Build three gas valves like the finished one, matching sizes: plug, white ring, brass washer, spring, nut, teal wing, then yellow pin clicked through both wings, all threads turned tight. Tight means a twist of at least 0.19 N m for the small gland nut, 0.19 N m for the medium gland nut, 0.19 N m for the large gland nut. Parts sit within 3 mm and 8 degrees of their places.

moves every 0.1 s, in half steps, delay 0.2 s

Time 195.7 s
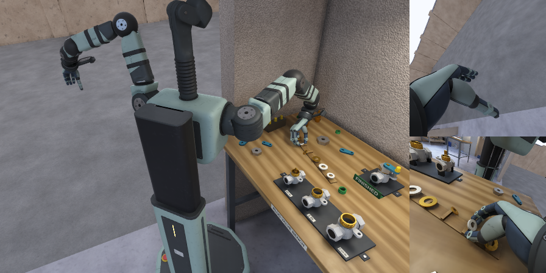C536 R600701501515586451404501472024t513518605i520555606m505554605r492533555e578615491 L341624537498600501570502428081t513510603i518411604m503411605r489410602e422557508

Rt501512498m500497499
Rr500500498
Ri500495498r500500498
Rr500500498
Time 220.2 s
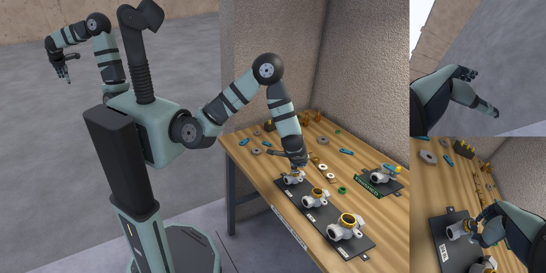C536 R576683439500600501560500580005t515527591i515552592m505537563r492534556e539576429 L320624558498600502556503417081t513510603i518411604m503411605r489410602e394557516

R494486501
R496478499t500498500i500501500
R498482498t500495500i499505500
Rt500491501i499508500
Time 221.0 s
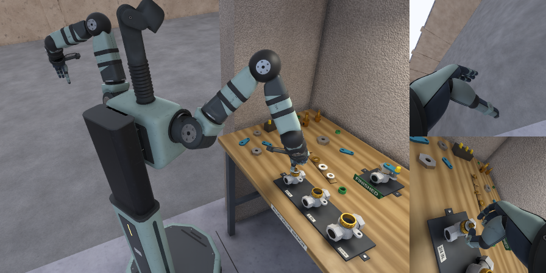C536 R575680439499600500560500580020t514517592i514562592m505537563r492534556e537574430 L320624559498600502556503417081t513510603i518411604m503411605r489410602e394557516

hold
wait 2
R500502500
Rt500502500i500498500
Rt500506500i500495500
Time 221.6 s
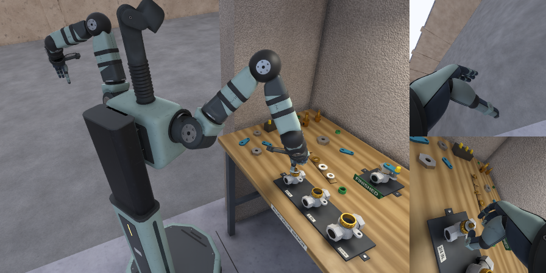C536 R575680440500600501560500580021t514516591i514562592m505537563r492534556e537574430 L320624559498600502556503417081t513510603i518411604m503411605r489410602e394557516

R498500498t501509500i501491500
Rt501509500i501495500
Ri501495500
Rt500499500i500496500
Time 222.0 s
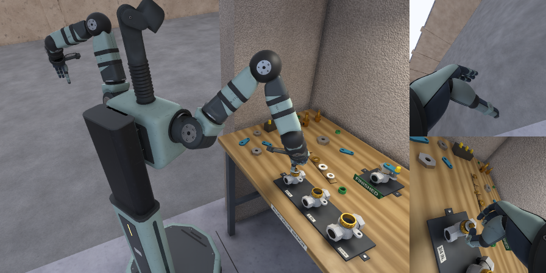C536 R575681440500600501560500580010t514524591i515555592m505537563r492534556e537574430 L320624559498600502556503417081t513510603i518411604m503411605r489410602e394557516

Rt500498500
Rt500500499i500498500
Rt500500499
Rt500502499i501497499m500500499r500500499
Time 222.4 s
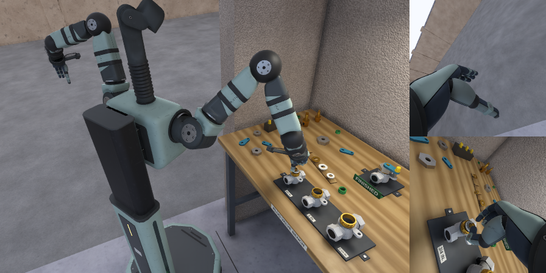C536 R575681440500600500560500580006t515525590i515552592m505537563r492534556e537574430 L320624559498600502556503417081t513510603i518411604m503411605r489410602e394557516

Ri500500499r500500499
R500504498t500501500i500499499r500500499
R500510498t500501500i500501500r500500501
R498514498i500501501m500500501r500500501
R498512500
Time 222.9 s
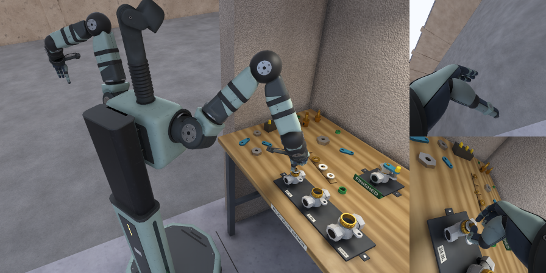C536 R575682440499600501560500580005t515526590i515551591m505537562r492534555e538575430 L320624559498600502556503417081t513510603i518411604m503411605r489410602e394557516

R500508502
R501502504500500498500
R498498500
R495498495
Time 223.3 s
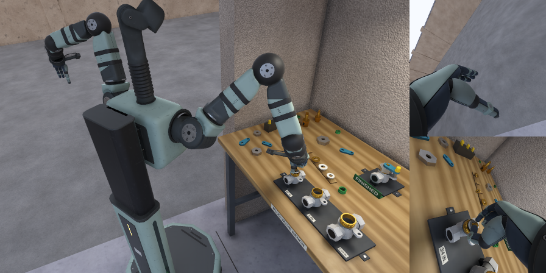C536 R576684440500600500560500580005t515527590i515552592m505537563r492534556e539576430 L320624559498600502556503417081t513510603i518411604m503411605r489410602e394557516

R495498495
R494498499
R497498496
R501500494
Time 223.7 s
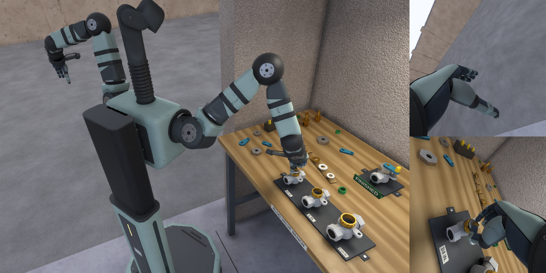C536 R575683440500600500560500580005t515527590i515552592m505537563r492534556e539576430 L320624558498600502556503417081t513510603i518411604m503411605r489410602e394557516

R505500495
R506500499
R503498504
R497498505
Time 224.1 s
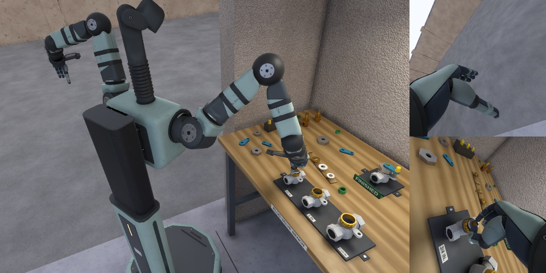C536 R576684439500600500560500580005t515527590i515552592m505537563r492534556e540576429 L320624559498600502556503417081t513510603i518411604m503411605r489410602e394557516

R494498501
R495498497
R497486496
R497476496t500498501i500502500
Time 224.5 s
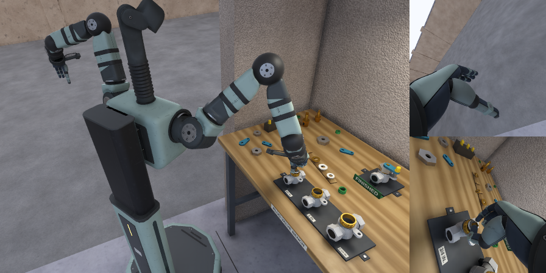C536 R576683440500600500560500580005t515527590i515552592m505537563r492534556e539576430 L320624559498600502556503417081t513510603i518411604m503411605r489410602e394557516

R498480498t500495501i499505500
Rt499491501i498509499
Rt499491501i499509500
Ri499506500
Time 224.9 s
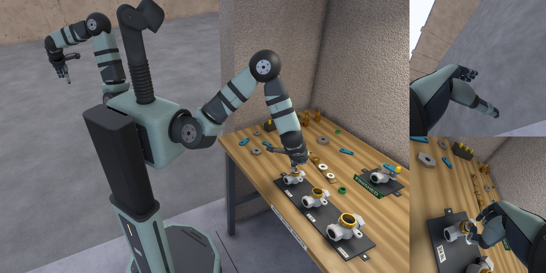C536 R575680440500600500560500580014t514521591i514558592m505537563r492534556e537574430 L320624559498600502556503417081t513510603i518411604m503411605r489410602e394557516

Rt500497499
Rt500499499
hold
hold
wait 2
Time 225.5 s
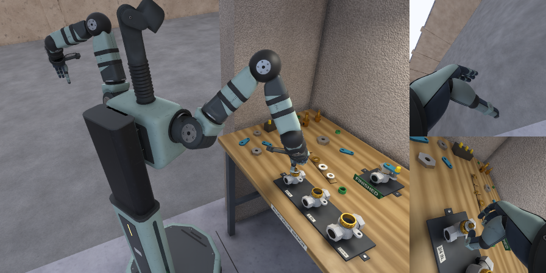C536 R575680440500600500560500580021t514516590i514562592m505537563r492534556e537574430 L320624559498600502556503417081t513510603i518411604m503411605r489410602e394557516

Rt500502500i500498500
Rt501505500i501495500
Rt501509500i501491500
Rt501509500i501495500
Rt500507500i501495500
Rt499497499i500498499m500500499
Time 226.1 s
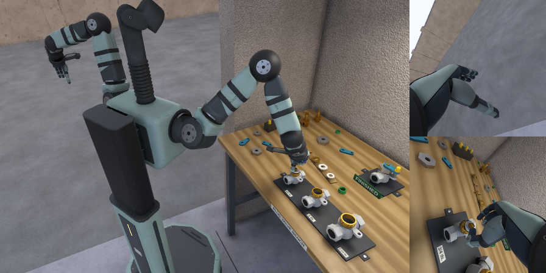C536 R575680440500600500560500580009t515525591i515555592m505537563r492534556e537574430 L320624559498600502556503417081t513510603i518411604m503411605r489410602e394557516

Rt499498499i500496498m500500498r500500498
Rt500497500i500498500m500499500r500500499
Rt500502501r500499500
Rt501504501m500500501r500500501
